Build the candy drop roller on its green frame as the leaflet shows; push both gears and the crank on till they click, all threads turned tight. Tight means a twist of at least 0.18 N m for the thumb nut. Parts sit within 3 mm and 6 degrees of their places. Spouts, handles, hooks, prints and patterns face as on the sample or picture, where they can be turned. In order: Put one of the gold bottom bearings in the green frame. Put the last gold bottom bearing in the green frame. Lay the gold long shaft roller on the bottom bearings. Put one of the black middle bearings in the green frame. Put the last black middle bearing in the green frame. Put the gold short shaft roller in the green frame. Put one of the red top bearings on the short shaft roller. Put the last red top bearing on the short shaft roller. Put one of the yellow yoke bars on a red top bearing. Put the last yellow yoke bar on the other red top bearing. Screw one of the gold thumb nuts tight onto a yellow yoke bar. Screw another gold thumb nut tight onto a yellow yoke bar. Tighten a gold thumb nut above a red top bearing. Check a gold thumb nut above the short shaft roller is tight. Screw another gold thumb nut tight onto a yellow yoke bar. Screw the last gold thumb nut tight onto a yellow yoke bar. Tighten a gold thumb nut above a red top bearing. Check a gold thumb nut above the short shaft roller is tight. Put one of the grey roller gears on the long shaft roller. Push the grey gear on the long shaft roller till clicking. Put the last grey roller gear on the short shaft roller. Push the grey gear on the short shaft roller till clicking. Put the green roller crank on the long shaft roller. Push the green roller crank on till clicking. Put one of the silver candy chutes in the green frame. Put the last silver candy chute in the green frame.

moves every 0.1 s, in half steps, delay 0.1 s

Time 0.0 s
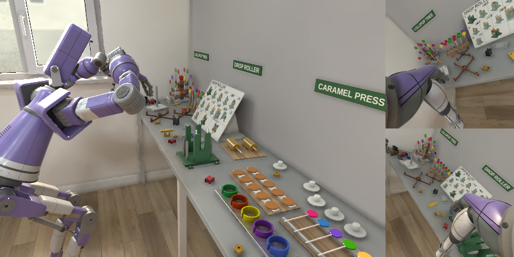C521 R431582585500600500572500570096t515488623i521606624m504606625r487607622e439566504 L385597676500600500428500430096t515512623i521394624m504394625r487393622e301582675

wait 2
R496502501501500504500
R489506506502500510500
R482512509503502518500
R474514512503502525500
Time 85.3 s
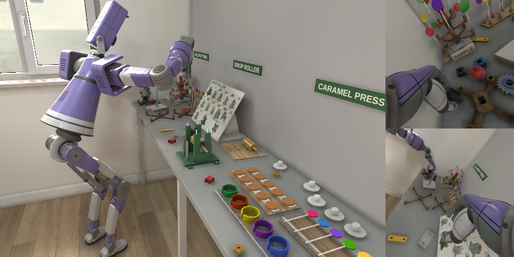C521 R487570642500600500500500600038t515520624i521573625m504573626r487574622e465555557 L401640807500600500417500445028t515475624i521433626m504432626r487432622e333575741

Lt500495500i500508499m500506499
Lt500500499i500502499m500506500r500505500
Lt501494498i500506498m500502499r500508500
Lt501485496i499509497m500502498
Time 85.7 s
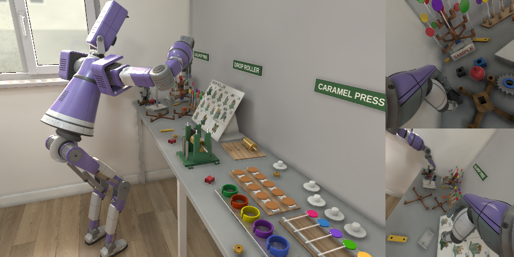C521 R487570642500600500500500600038t515520624i521573625m504573626r487574622e465555557 L401640807500600500417500445022t515475625i521438626m504438626r487438622e333575741

Lt502478494i499512496m500503497
Lt502478494i499513496m500505498
hold
Lt502480494
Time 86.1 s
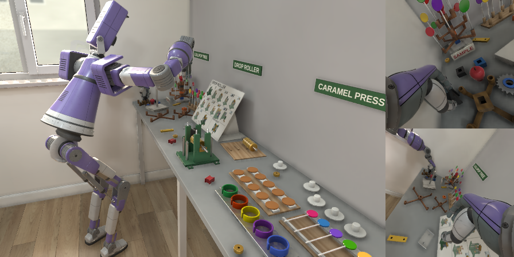C521 R487570642500600500500500600038t515520624i521573625m504573626r487574622e465555557 L401640807500600500417500445020t515473624i521438626m504437625r487445622e333575741

Li499514495
hold
L500490500
L500470500
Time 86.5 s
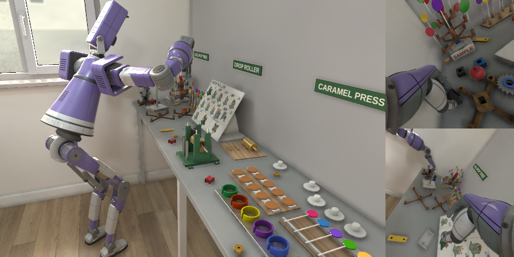C521 R487570642500600500500500600038t515520624i521573625m504573626r487574622e465555557 L401640807500600500417500445020t514473624i521438626m504437625r487445622e333575741

L500448496
L503430484500504500500
L505426462500512500500e457456505
L511432432500524500500e448458503
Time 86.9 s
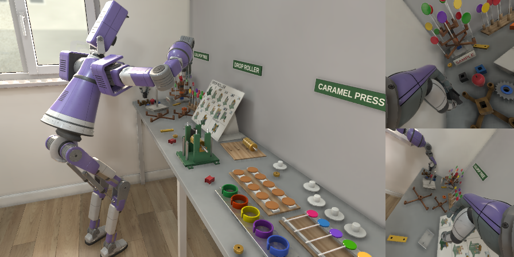C521 R487570642500600500500500600038t515520624i521573625m504573626r487574622e465555557 L402629805500600500416500446020t514473624i521438626m504437625r487445622e329570742

L514448407500532500500e446470499
L519456390500538500500e452480497
L520460383497540499500e460484496
L520462382498540501500e469486497
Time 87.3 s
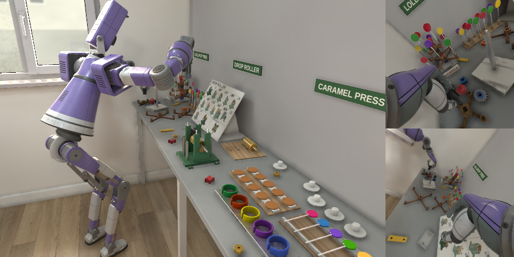C521 R487570642500600500500500600038t515520624i521573625m504573626r487574622e465555557 L405618785500600501406501467020t514473624i521438626m504437625r487445622e318563742

L520462383498540501500e480486497
L521462379498542501500e489488498
L522462381497542499500e493488498
L519464380500542500500e500490500
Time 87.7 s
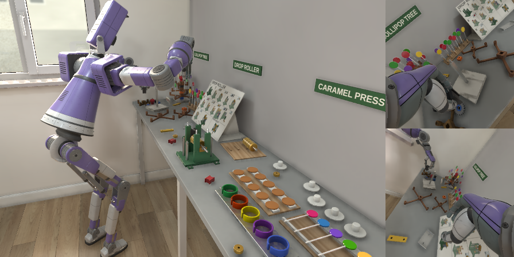C521 R487570642500600500500500600038t515520624i521573625m504573626r487574622e465555557 L408610762500600501400500494020t514473624i521438626m504437625r487445622e313560741

L522462381500540500500e507488502
L520462383498540501500t503481494e518486504
L522462381498542501500e527486505
L520462382498542501500e532488505
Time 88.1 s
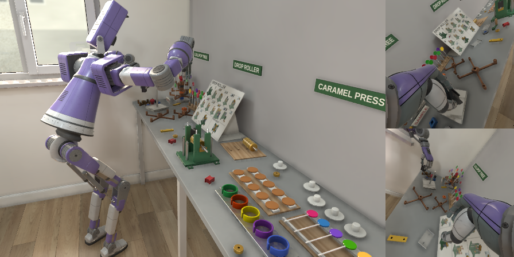C521 R487570642500600500500500600038t515520624i521573625m504573626r487574622e465555557 L412603737500600501403500522020t514473624i521438626m504437625r487445622e315558742

L520460383497540499500e540482504
L520464383498540501500
L520462388500538500500
L518468395498536501500
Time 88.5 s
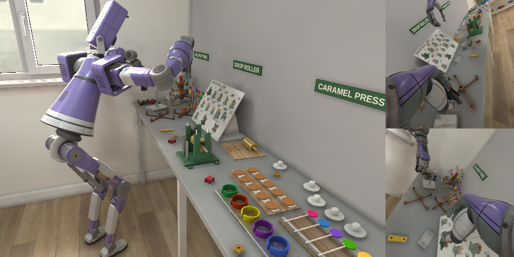C521 R487570642500600500500500600038t515520624i521573625m504573626r487574622e465555557 L416595713500600501413500549020t515473624i521438626m504437625r487445622e322554743

L513474416498528501500
L510480441500520500500
L506488464499512498500
L503494486
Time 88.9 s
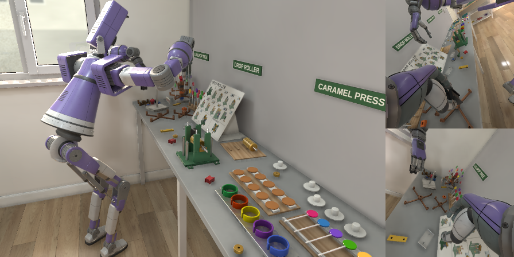C521 R487570642500600500500500600038t515520624i521573625m504573626r487574622e465555557 L418590698500600501423500564020t515473624i521438626m504437625r487445622e333552742

L501500497498502501500
hold
hold
L500500500 B500499500
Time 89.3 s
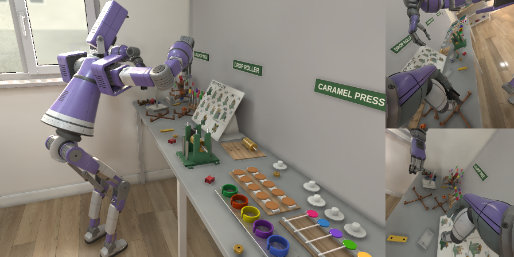C521 R487570642500600500500500600038t515520624i521573625m504573626r487574622e465555557 L419590697500600500424500565020t515473624i521438626m504437625r487445622e334552742

B500498499
B499495497
B499492496
B498489495
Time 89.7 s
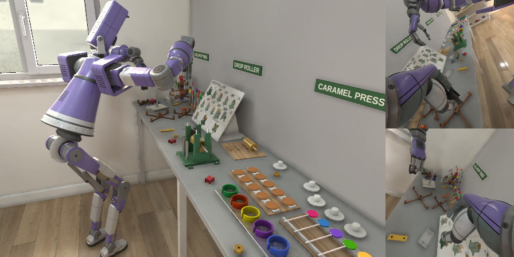C521 R488570641500600500501500600038t515520624i521573625m504573626r487574622e466555556 L420590696500600500424500566020t515473624i521438626m504437625r487445622e335552742

B498487493
B498485492
B498482490
B497479489
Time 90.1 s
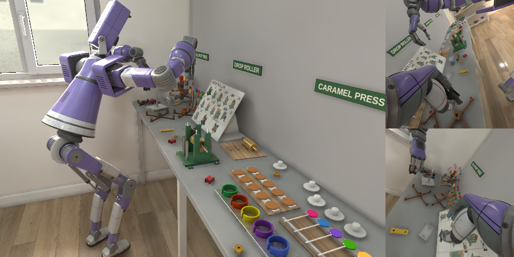C521 R492570634500600500503500600038t515520624i521573625m504573626r487574622e468555550 L425590690500600500426500567020t515473624i521438626m504437625r487445622e341552738

B497477488
B496475487
B496473486
B496470485
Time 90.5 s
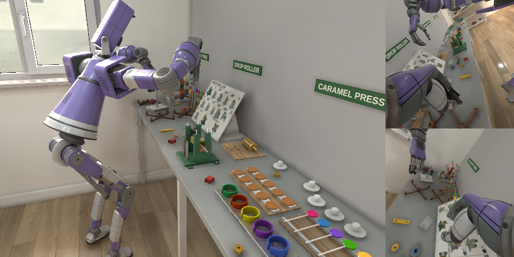C521 R499570621500600500507500600038t515520624i521573625m504573626r487574622e471555540 L434590680500600500428500570020t515473624i521438626m504437625r487445622e351552732

B496469484
B495467482
B494465481
B494463481
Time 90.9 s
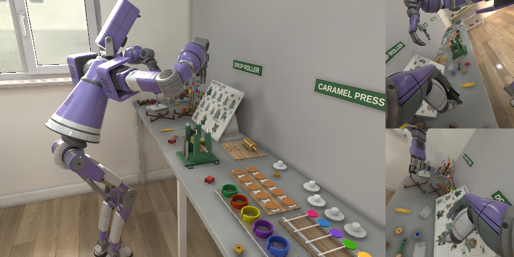C521 R508570605500600500511500599038t515520624i521573625m504573626r487574622e476555525 L445590666500600500432500573020t515473624i521438626m504437625r487445622e364552722

B495462481
B495462480
B494461479
B494460479
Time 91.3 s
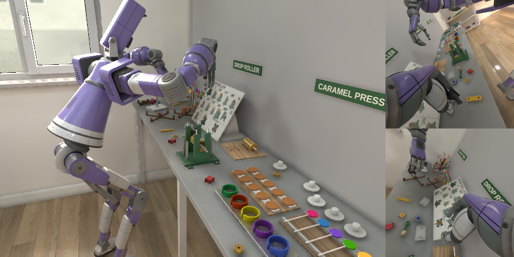C521 R517570584500600500517500599038t515520624i521573625m504573626r487574622e481555506 L458590649500600500436500577020t515473624i521438626m504437625r487445622e380552709

B494459479
B494458478
B493457477
B493457477
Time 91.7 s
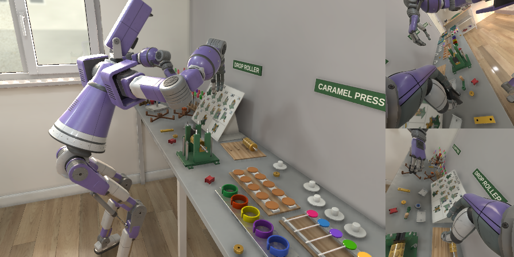C521 R525570561500600500523500597038t515520624i521573625m504573626r487574622e484555486 L471590629500600500441500581020t515473624i521438626m504437625r487445622e397552695

B493457478
B494457478
B494458478
B494459478
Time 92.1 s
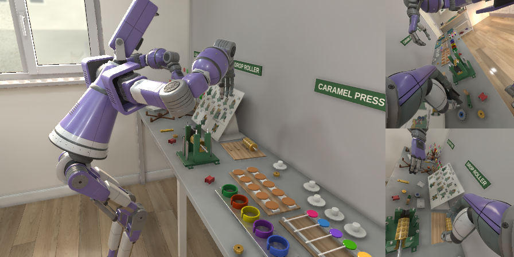C521 R533570536500600500529500596038t515520624i521573625m504573626r487574622e487555464 L483590608500600500446500584020t515473624i521438626m504437625r487445622e413552678

B493460479
B494460479
B494461480
B495462480
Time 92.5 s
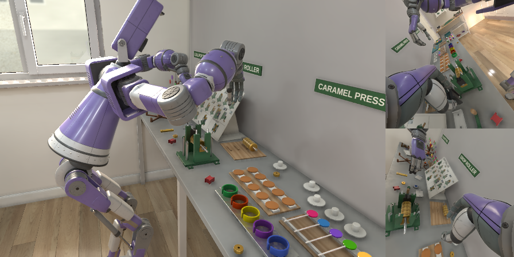C521 R538570512500600500535500594038t515520624i521573625m504573626r487574622e488555443 L492590587500600500451500587020t515473624i521438626m504437625r487445622e427552661

B494463480
B495465481
B495467483
B495468484
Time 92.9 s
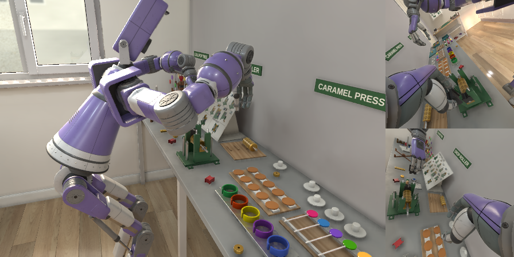C521 R542570490500600500540500592038t515520624i521573625m504573626r487574622e488555424 L500590568500600500456500590020t515473624i521438626m504437625r487445622e439552645

B496470485
B496471485
B496474486
B496476487
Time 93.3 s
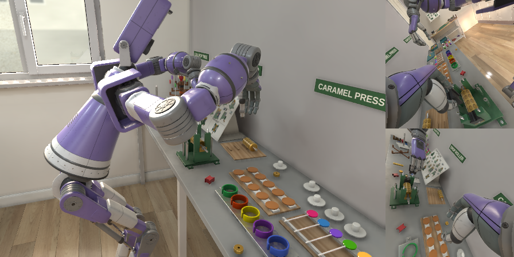C521 R544570473500600500544500590038t515520624i521573625m504573626r487574622e487555408 L506590552500600500460500592020t515473624i521438626m504437625r487445622e449552632

B497479489
B498481490
B498483491
B498485492
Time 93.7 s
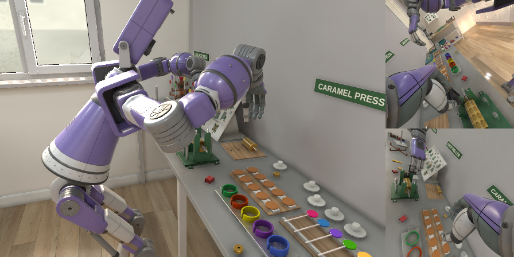C521 R545570461500600500547500588038t515520624i521573625m504573626r487574622e486555397 L509590541500600500463500593020t515473624i521438626m504437625r487445622e455552622

B498488494
B499491496
B499494497
hold
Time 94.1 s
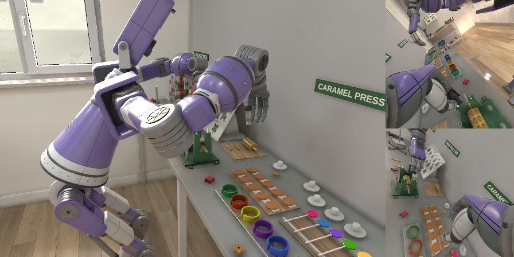C521 R545570454500600500548500588038t515520624i521573625m504573626r487574622e485555391 L511590535500600500464500593020t515473624i521438626m504437625r487445622e458552616

hold
hold
hold
Lt504481495i499515495m500506497
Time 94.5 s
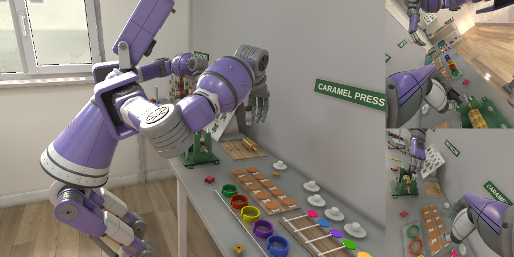C521 R545570454500600500548500588038t515520624i521573625m504573626r487574622e485555390 L511590535500600500465500594020t515473624i521438626m504437625r487445622e459552615

hold
hold
hold
L494512496
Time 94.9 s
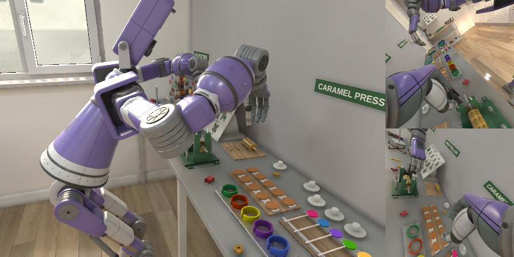C521 R545570454500600500548500588038t515520624i521573625m504573626r487574622e485555390 L511590535500600500465500594020t516473624i521439626m504438625r487445622e459552615

L491524493500502500500
L491536493
L493538494t501480494m501505498
L497536497
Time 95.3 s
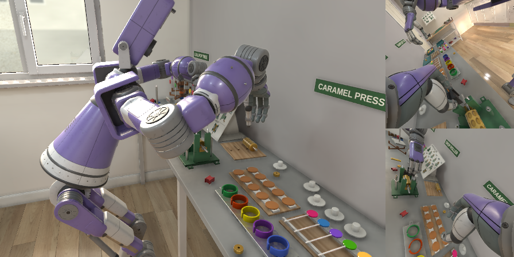C521 R545570454500600500548500588038t515520624i521573625m504573626r487574622e485555390 L510595533500600500465500594020t516473624i521438626m504438625r487445622e459554615

L499528498
L500518500
hold
hold
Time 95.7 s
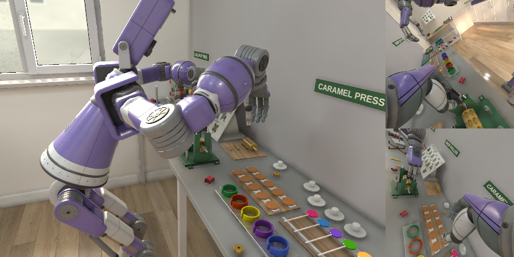C521 R545570454500600500548500588038t515520624i521573625m504573626r487574622e485555390 L509600533500600500465500594020t515473624i521439626m505438625r487445622e459557615

hold
L500502500
L497506499500496500500
L497510499500494500500
L497512499500494500500
L499512498500496500500
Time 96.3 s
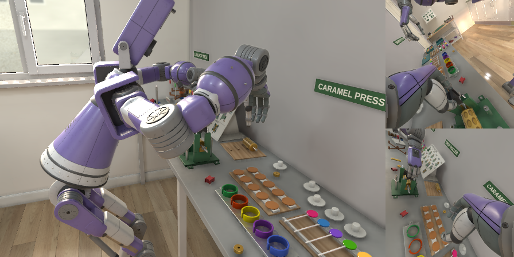C521 R545570454500600500548500588038t515520624i521573625m504573626r487574622e485555390 L509601533500600500463500593020t515473624i521439626m505438625r487445622e458557616

L499512498
L500510500
L500510500
L500508500
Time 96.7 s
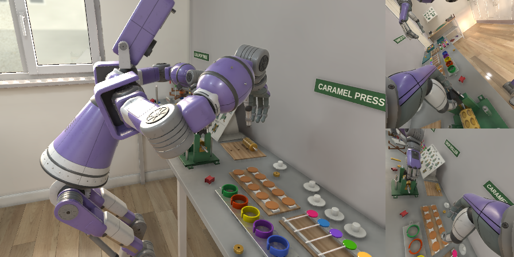C521 R545570454500600500548500588038t515520624i521573625m504573626r487574622e485555390 L509604533500600500462500592020t515473624i521439626m505438625r487445622e458559616

hold
hold
hold
L500516500e500500500
L500532500
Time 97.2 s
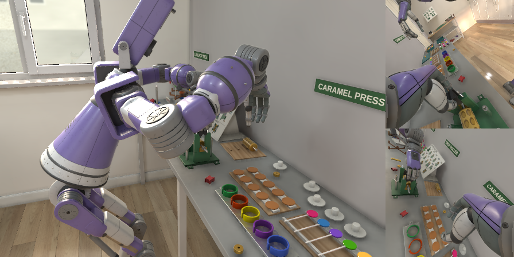C521 R545570454500600500548500588038t515520624i521573625m504573626r487574622e485555390 L509605533500600500462500592020t514473624i521439626m505437625r487445622e458559616

L500544500
L500546500
L498544501t504480495m500505499
L497540503t504480494i499514495r501505498
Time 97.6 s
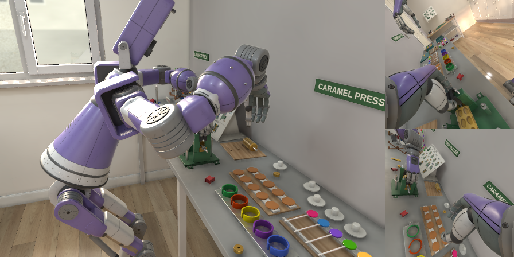C521 R545570454500600500548500588038t515520624i521573625m504573626r487574622e485555390 L509612532501600500462501592020t514473624i521439626m505437625r487443622e458562616

L499530503
L496520501
L497512503
hold
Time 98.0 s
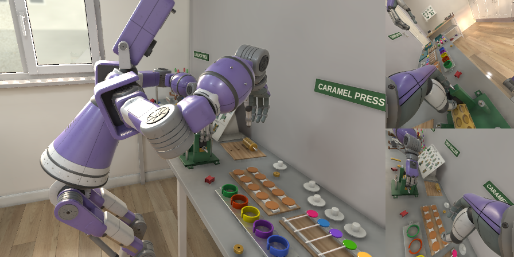C521 R545570454500600500548500588038t515520624i521573625m504573626r487574622e485555390 L509618532501600500462501593020t514473624i521439626m504437626r487442622e458565615

hold
hold
L500500500500500500500
hold
hold
